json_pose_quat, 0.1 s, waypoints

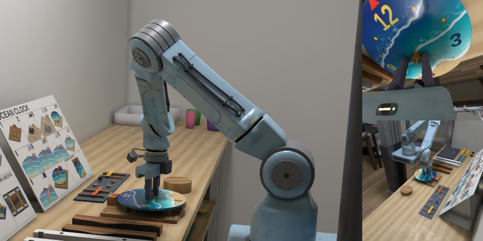R 408 -283 55, 0 1 -100, -31 -95 -1, 31. Base. Camera 118 1311 534, 14 -98 -17, -99 -15 5
{"arm": {"position": [0.408, -0.283, 0.055], "rotation": [0.006, -0.987, 0.159, 0.003], "gripper": 0.031}, "base": [0.000, 0.000, 0.000]}

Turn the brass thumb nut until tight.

{"arm": {"position": [0.407, -0.284, 0.063], "rotation": [0.003, -0.987, 0.160, 0.002]}, "base": [0.000, -0.001, 0.000]}
